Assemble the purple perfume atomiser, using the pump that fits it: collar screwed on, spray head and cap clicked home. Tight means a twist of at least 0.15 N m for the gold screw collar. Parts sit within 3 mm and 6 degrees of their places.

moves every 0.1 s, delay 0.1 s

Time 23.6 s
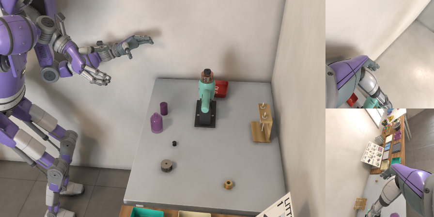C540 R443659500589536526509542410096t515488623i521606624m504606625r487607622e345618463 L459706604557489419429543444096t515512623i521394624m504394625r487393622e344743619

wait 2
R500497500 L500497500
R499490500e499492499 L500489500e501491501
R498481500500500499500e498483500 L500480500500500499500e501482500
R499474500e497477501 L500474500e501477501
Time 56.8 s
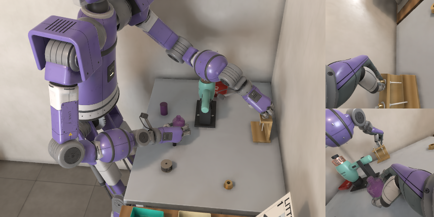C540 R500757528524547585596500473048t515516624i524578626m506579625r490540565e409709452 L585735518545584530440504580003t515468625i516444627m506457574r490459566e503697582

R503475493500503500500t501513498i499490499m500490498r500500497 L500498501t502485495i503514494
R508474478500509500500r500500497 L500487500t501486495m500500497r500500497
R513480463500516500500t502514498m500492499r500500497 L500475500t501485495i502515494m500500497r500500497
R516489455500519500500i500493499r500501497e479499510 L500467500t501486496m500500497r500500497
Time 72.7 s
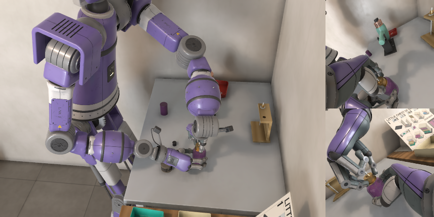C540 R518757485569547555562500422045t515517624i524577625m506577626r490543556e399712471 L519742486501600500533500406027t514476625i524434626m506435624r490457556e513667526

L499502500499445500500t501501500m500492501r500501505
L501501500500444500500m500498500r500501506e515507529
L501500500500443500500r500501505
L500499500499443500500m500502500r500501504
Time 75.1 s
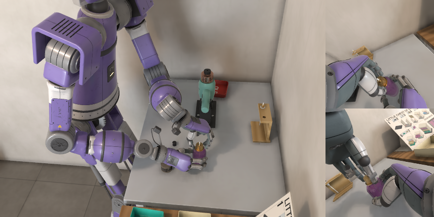C540 R518757485569547555562500422045t515517625i524577625m506577626r490543556e399712471 L519743487500600500403500476033t515478625i524429626m506429625r490460566e479709554

hold
L499500500500500500500t500496500i500504500m500503500
Lt500494500i500506500m500505500
Lt500494500i500506500m500505500
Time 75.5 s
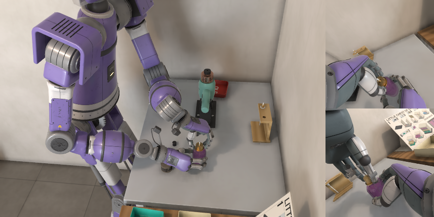C540 R518757486569547555562500422045t515517625i524577625m506577626r490543556e399712471 L519743486501600500403501475030t515476625i524431626m506431625r490460566e479709553

Lt500495500i500506500m500505500
Lt500499500i500502500m500502500
Lt501489497i499506498m500505498r500500499
L500501500t502478493i498510496m500510496r500500497
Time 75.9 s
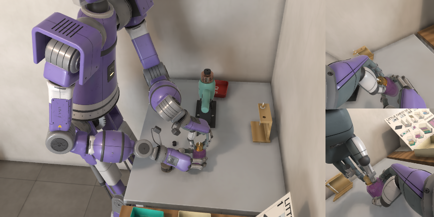C540 R518757486569547555562500422045t515517625i524577625m506577626r490543556e399712471 L519743486501600500403501475023t515473625i524436626m506434626r490460566e479709553

Lt503471489i497514495m500514494
L500501500500502500500r500500497
L501501500500514500500t503472489i498514495m499515493r500500497
L501501501500528500500e517500529
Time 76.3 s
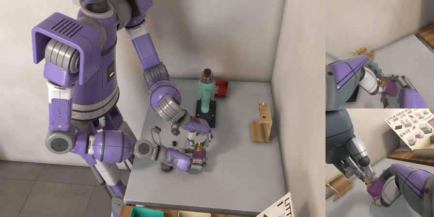C540 R518757485569547555562500422045t515517625i524577625m506577626r490543556e399712471 L519743486501600500402501479020t515470624i524437625m506434626r490460562e479709553

L501501501500542501500r500500497
L501501501500552501500
L501501501500555500500m500515493r500499497e536483548
L501501501500555500500
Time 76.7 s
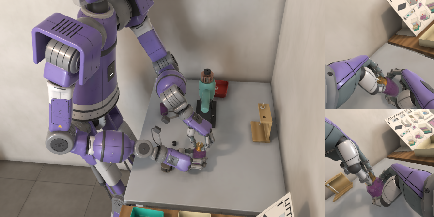C540 R518757485569547555562500421045t516517625i524577625m506577626r490543556e399712471 L519743486501600500410501543019t515470624i524437625m505434625r490460559e488708569

L502501501500557501500
Rt500530492 L502501501500556501500r500499499
L502501501500554501500
L502501501500551501500
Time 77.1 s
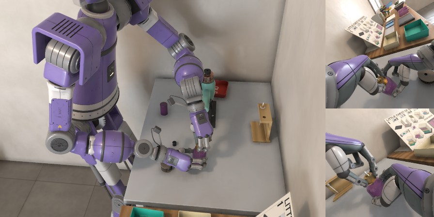C540 R518757485569547555562500421045t516517625i523577625m506577626r490543556e399712471 L519743486501600500473500596019t515470624i525438625m505434625r490458557e505696584

L503501500501550501500r500499499
L503501500501550500500
L503501500500550500500
L503501499500552500500
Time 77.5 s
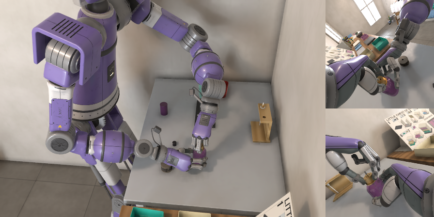C540 R518757486569547555562500421045t515517624i523577625m506577626r490543556e399712471 L520743486501600501537499593019t516470624i525437625m505435625r490457556e518683579

L502501499501555500500
R499500500500500500500 L502501498501556500500
L502501498501557499500t500473489
L501501499501557499500
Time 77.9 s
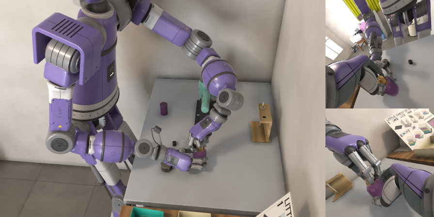C540 R518757486570547554562500421045t515517624i523577626m506577626r490543556e399712471 L520743486500600500596500527019t516470624i525437625m505434625r490457556e520679559

L501501499501556499500
L501501498500556499500
L500501498500556499500e483486459
L500501498500557498500
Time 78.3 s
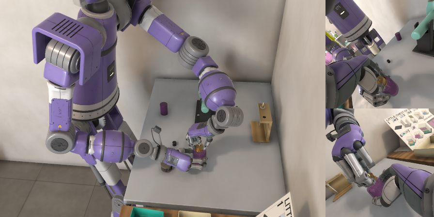C540 R518757485570547554562500421045t515517624i523577626m506577626r490543556e399712471 L520743486499600500585501447019t515470624i525437625m505434625r490457556e515673535

L500501498500552498500
L500501499500541499500t502474490m500517493
L500501499500529499500
L500501499500513499500
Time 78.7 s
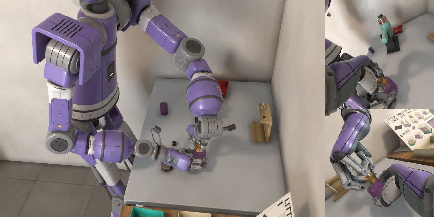C540 R518757485570547554562500421045t514517624i523577626m506577626r490543556e399712471 L520743486500600500531500405019t514470624i525437625m505434625r490457556e512670527

hold
hold
Lt501486496i498507498m500509497
L500500499499499500500t501500500i500501500m500501500
L500500499499498500500t500501500i500499500m500499500
